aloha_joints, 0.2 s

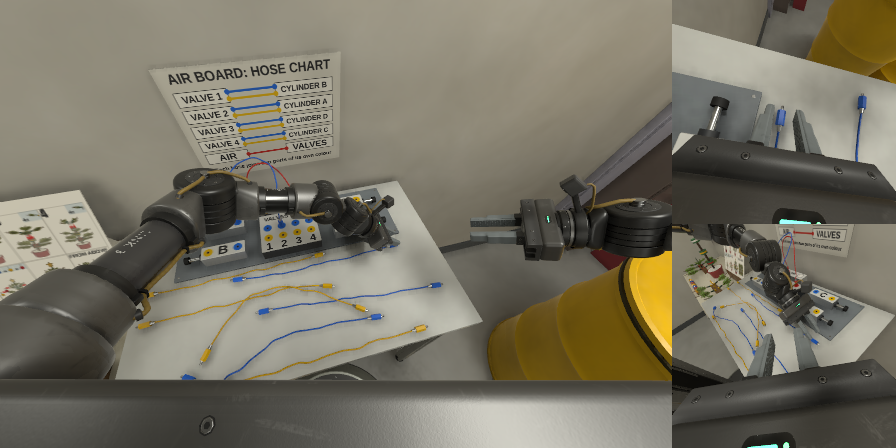R joints 86 89 -99 130 -23 22 68, 408 -287 260, 31 84 -44, 94 -34 0, 28. L joints 72 2 -102 79 -27 -12 81, 527 -173 52, 18 -69 -71, -97 -26 0, 28. Torso joints 780. Base. Head 0 53. Camera 125 0 648, 61 0 -80, 0 -100 0
[1.256, 0.033, -1.788, 1.385, -0.479, -0.211, 1.408, 0.25, 1.501, 1.550, -1.726, 2.267, -0.400, 0.386, 1.190, 0.25, 0.780, 0.000, 0.000, 0.000, 0.002, 0.919]

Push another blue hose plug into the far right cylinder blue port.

[1.224, 0.009, -1.830, 1.322, -0.427, -0.197, 1.379, 0.25, 1.498, 1.550, -1.729, 2.266, -0.396, 0.385, 1.186, 0.25, 0.781, 0.000, 0.000, 0.000, 0.002, 0.919]
